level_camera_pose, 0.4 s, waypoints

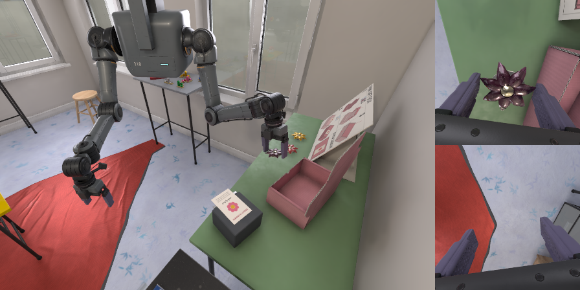R -517 700 514, 0 100 0, 99 0 -13, 94. L 232 536 636, 15 97 -17, 65 -23 -73, 79. Base. Camera 1420, -1 62 79, 100 2 0
R371675379500600500599500487094 L558634409515597483565477427079 B500500500

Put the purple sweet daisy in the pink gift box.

L560628393514597481565477428076
